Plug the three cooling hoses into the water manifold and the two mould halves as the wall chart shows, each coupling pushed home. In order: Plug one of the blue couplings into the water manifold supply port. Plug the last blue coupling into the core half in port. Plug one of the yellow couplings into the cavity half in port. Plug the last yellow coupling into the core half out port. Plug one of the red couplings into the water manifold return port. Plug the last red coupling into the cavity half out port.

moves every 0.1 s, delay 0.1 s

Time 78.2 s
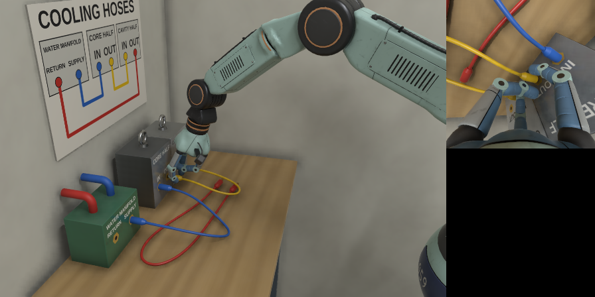C525 R472628478474596507407473526032t500523616i521512647m478512647e548522432

hold
hold
hold
Ri492495500m508496500
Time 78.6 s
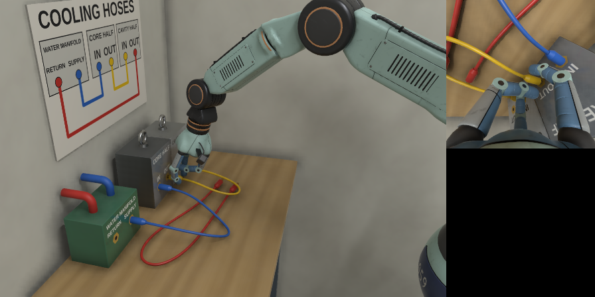C525 R473628478476597507406475525032t500523616i521512647m478512647e548521431

Ri488493498m512494498
Ri488493498m512493498
Ri487492496m513493496
Rm510494497
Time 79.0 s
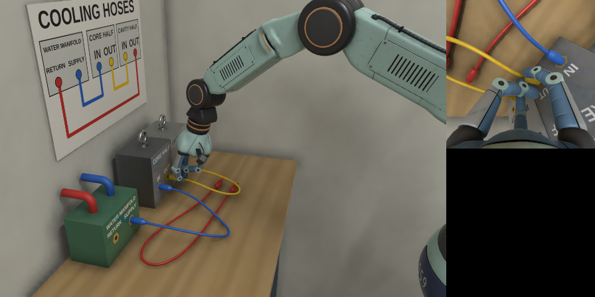C525 R473628478476597507406475525015t500523616i510506646m489506646e548522431

hold
hold
Rm507497496
Rt500500499i495498497m512495493
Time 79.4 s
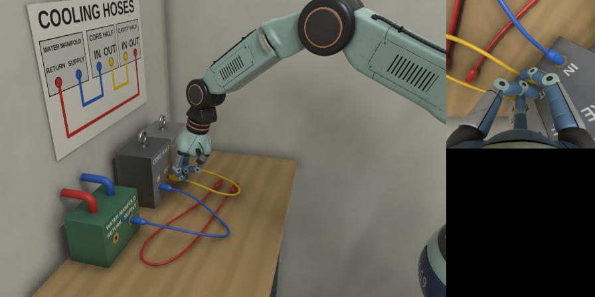C525 R473628478476597507406475525010t500523616i507503645m492503646e548522431

Rt500500497
Rt500500498m507497496
Rm504499497
R500500500m504499498
R497499500499501499500t500500501m504499498
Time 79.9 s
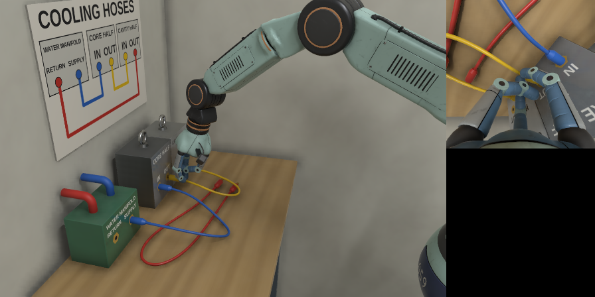C525 R473628478476597507406475525009t500523614i508503646m494503645e548522431

R493499501
R489499502t500500502m505499497
R487498503500500500500i494500498m509501496
R487498504t500500498i489505497m512506496
